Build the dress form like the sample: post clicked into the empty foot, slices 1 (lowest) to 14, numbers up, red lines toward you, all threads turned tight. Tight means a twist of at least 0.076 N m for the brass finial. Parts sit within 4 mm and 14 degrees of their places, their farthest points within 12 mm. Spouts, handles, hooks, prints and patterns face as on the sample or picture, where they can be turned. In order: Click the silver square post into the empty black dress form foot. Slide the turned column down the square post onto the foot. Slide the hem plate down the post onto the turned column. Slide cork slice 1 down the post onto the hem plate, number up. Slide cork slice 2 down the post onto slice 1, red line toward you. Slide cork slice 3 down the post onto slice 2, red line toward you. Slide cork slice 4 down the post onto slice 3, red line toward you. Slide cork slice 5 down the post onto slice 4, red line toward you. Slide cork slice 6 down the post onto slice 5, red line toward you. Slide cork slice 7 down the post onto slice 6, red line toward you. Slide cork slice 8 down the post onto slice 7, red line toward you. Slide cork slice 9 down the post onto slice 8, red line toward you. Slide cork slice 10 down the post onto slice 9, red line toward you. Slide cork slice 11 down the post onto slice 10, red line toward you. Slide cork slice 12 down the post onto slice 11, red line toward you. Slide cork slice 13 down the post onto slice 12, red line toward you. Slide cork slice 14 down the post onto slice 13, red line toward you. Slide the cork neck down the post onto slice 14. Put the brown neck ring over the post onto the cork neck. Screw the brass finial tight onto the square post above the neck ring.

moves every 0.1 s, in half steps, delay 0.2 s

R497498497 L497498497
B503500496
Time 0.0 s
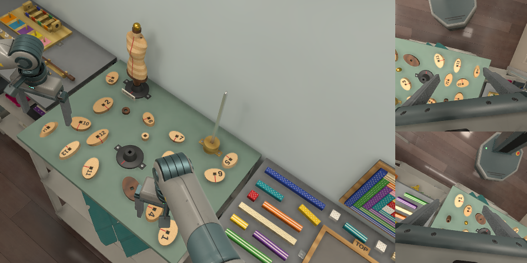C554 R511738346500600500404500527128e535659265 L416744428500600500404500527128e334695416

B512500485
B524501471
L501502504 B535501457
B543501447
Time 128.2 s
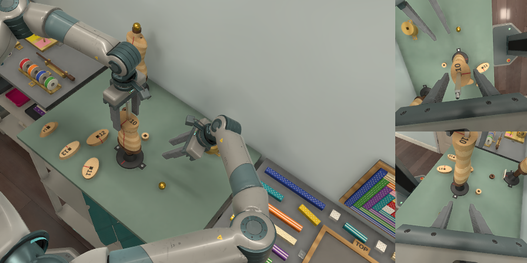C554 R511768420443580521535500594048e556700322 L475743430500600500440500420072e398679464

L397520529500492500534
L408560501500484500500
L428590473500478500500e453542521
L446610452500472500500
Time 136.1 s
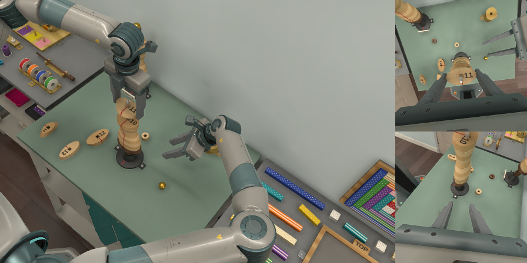C554 R511768420443580521535500594048e556700322 L478730430500600500580500440082e398665459

L497540500500500500518
hold
hold
hold
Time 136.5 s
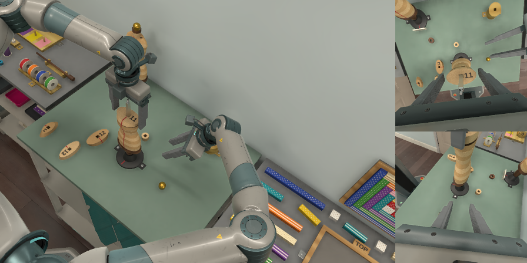C554 R511768421443580521535500594048e556700322 L478740430500600500580500440100e399671461

hold
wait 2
L503490508
L510484521
L513480550500496500500
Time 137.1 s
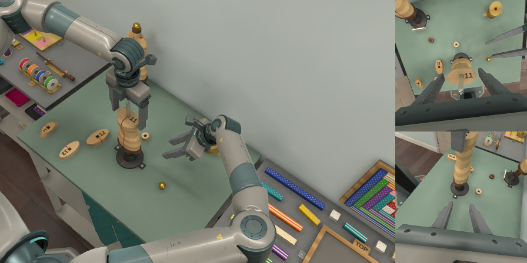C554 R511768421443580521535500594048e556700322 L478740430499600500580501440100e399671461

L511488574499490501500
L496508583496476501500
L480530579492464503503
L464546566490454504500
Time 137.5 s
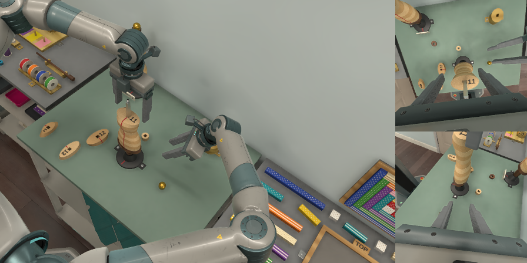C554 R511768420443580521535500594048e556700322 L480738437499600499581501442100e399671461

L459554552489450506500
L456558538489448506500
L455560528487448504500
L453562518486448503500
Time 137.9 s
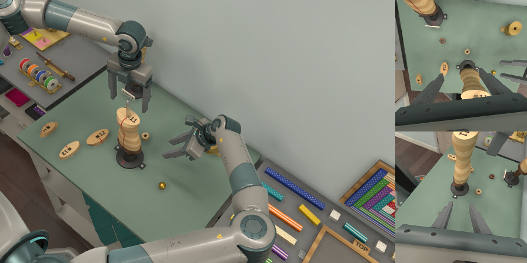C554 R511768421443580521535500594048e556700322 L476745448497600493593500463103e394676465

L453562513487450501500
L455562506486450500500
L456562501486450500500
L456560498486448500500
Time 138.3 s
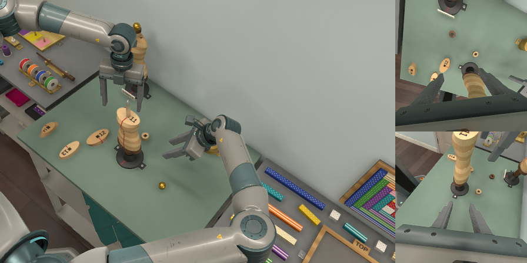C554 R511768421443580521535500594048e556700322 L469755451498599485600500490103e386683469

L456560496487448499500e441534517
L456560493486448497500
L456562490486450497500
L456564487486450494500
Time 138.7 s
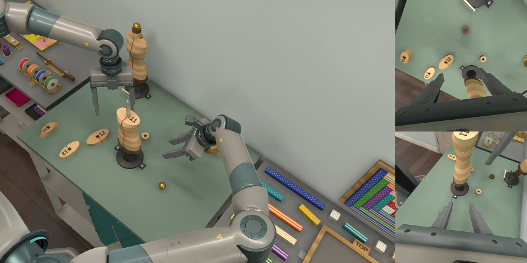C554 R511768421443580521535500594048e556700322 L462765451504598479598500518103e376689472

L455564486486450494500
L453566484487448493500
L455566483487450493500
L456562482490454493500
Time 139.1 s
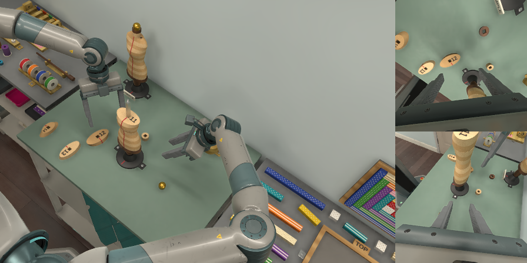C554 R511768421443580521535500594048e556700322 L456775450513596474590500545103e365695475

L460556483492462494500
L469542486494472494500
L479530490496480496500
L487516493
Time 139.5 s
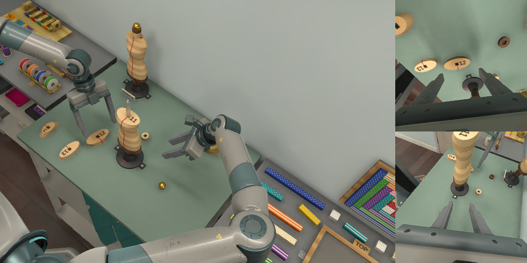C554 R510767421443580521535500594048e556700322 L449786447524593473575500566103e350702475

hold
L497502497
hold
hold
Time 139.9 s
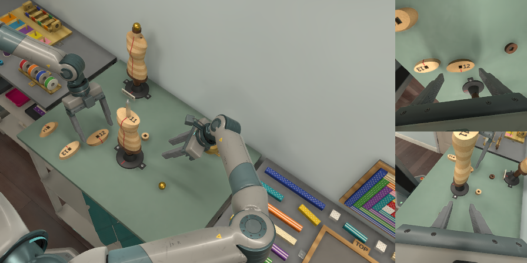C554 R510768421443580521535500594048e556700322 L447788447526593473572500570103e348704475

hold
L499506499
L500516500
L500534500
L500546500
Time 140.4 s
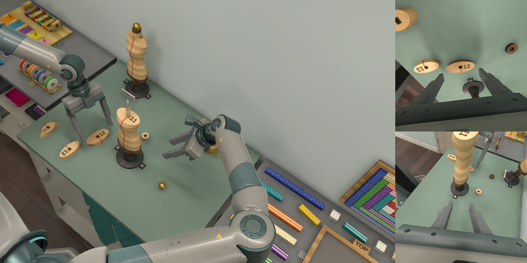C554 R510768421443580521535500594048e556700322 L447789447526593473572500570103e348704475

L499546499
L499536499
L499522499e508510500
Le510502501
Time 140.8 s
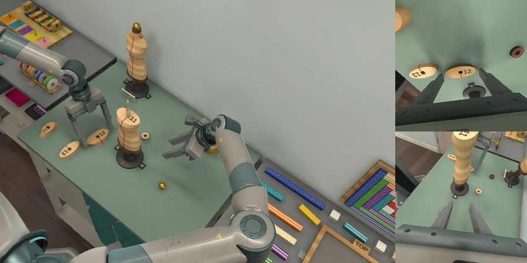C554 R510768421443580521535500594048e556700322 L447796447526593473572500570103e349707475

hold
hold
hold
L499498499500500500476
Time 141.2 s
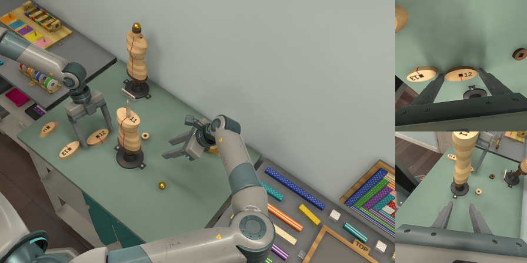C554 R510768421443580521535500594048e556700322 L447798447526593473572500570103e349708475

hold
hold
hold
R497500500 L499498499
R493504507 L499486499
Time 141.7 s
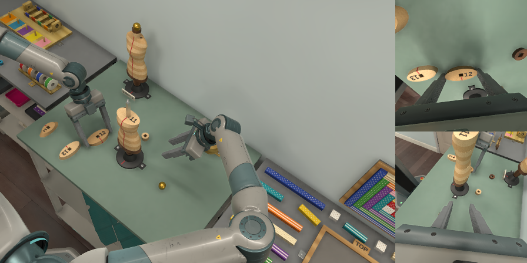C554 R510767421443580521535500594048e556701322 L447798447526593473572500570091e350708475

R483512520e491500531 L499470499500502500500
R467524541e484510555 L499438499500510500500
R452538562e476518575 L499408499500522500500
R439552580e466530593 L499384499500534500500
R432558593 L499372499500544500500
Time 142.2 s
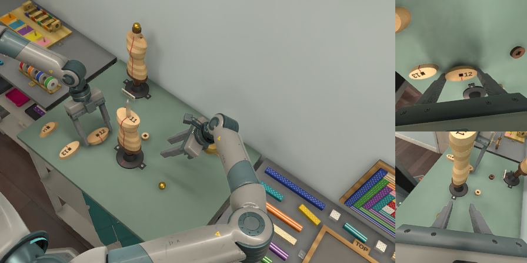C554 R509769423443580521534500594048e555701326 L447794447526593473573500569090e349706475

R428560597 L499368496500548500500
R428558595 L499368496499550501500
R435552585 L500372494499550501500
R445544572 L501374493500552500500
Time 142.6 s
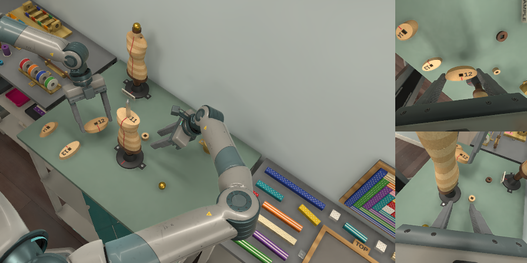C554 R499778437443580520534501594048e549706341 L447776447520593469585500553090e350697475

R460532554 L506380492500552500500
R472522537 L507380490500552500500
L510384490500550500500
R491504508 L511384489500550500500
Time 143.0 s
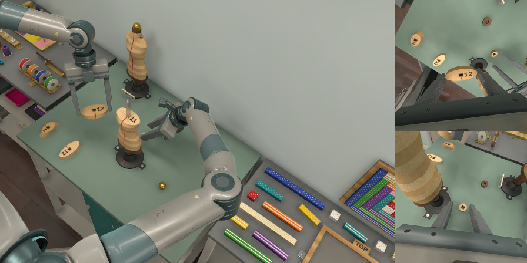C554 R489786450443580520534501594048e541712355 L448754447509593464597500524090e357687474

L516386487500550500500
L518386484500550500500
L526386480500550500500
L534390475501550501500
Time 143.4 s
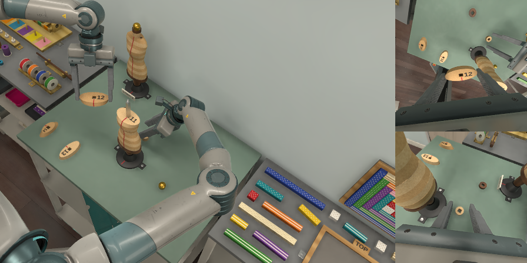C554 R488787452443580521534500594048e540713356 L449738446500593463600500500090e364681472

L548398466501550501500
L567412456500550500500e619440452
L585434446500550500500e630436438
L596456441500548500500e636434427
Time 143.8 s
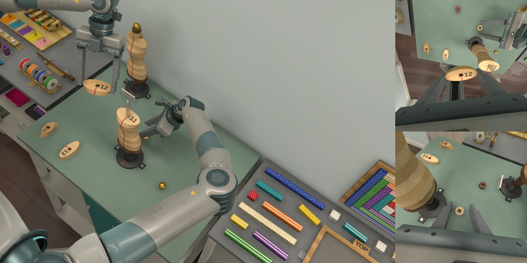C554 R488787453443580521535500594048e540713356 L454721443490593464596500473090e377673469

L592480442500542500500e627454430
L581494448501534499500
L561504459501522499500
L541506473501514499500
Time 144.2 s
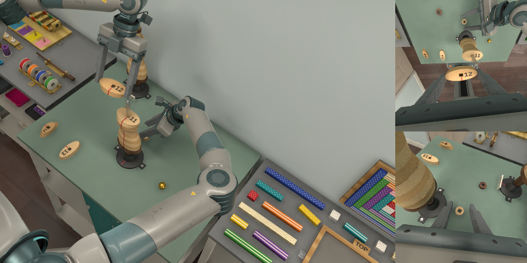C554 R488787452443580521535500594048e540713356 L468713434480593468586500449090e397663458

L521504484
hold
hold
L500498497
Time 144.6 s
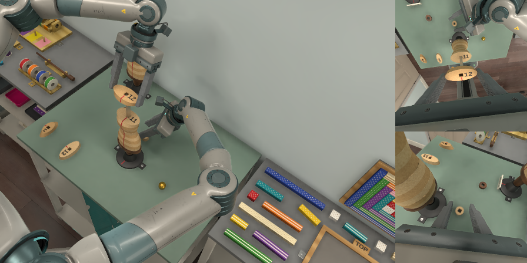C554 R488787452443580521534500594048e540713356 L477714429477593470580501440090e407662453

hold
L499498499
hold
hold
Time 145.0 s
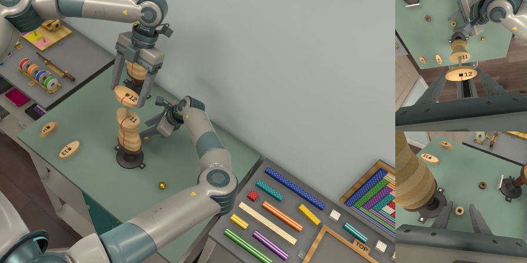C554 R488787452443580521535500594048e540713356 L477714429477593470580500440090e408662452

L497506500
L497514500500502500500
L497522500
L499528499
L499536499
L499546499
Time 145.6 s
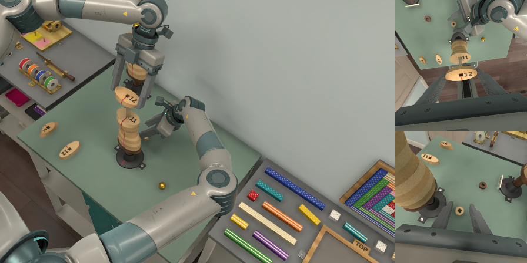C554 R488787452443580521535500594048e540713356 L477715429477593471580500439090e408663453

L497560497
L497572500
L497574500
L497566500
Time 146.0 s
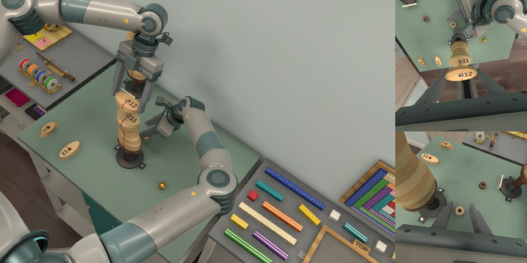C554 R488787452443580521535500594048e540713356 L477722429477593471579501439090e408667454

L499550499
L499534499501500499518
L499518499
hold
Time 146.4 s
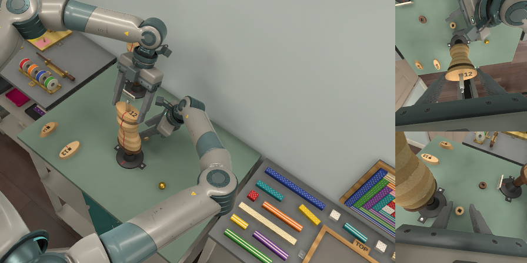C554 R488787452443580521535500594048e540713356 L477733429477593470579500439090e408672457

hold
hold
hold
L490492490
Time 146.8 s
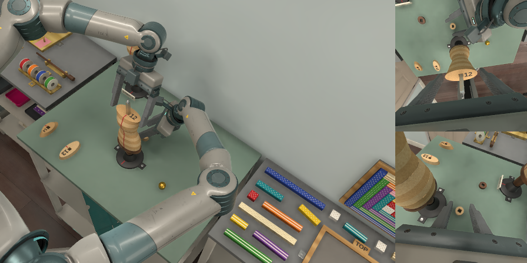C554 R488787452443580521535500594048e540713356 L477736429477593471579500439108e408673457

L482484479
L460478460
L436482445
L414506439
L397534442499500501460
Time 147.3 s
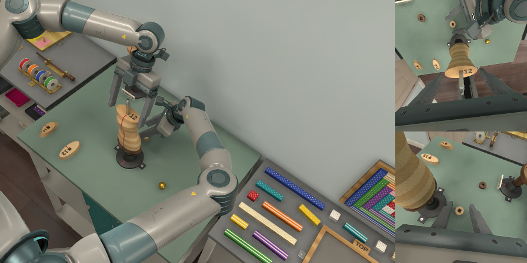C554 R488787452443580521535500594048e540713356 L475734427477593471579501439108e406672458

L393564454497500500460
L393584469497500500461e422536541
L398598486
L402604498
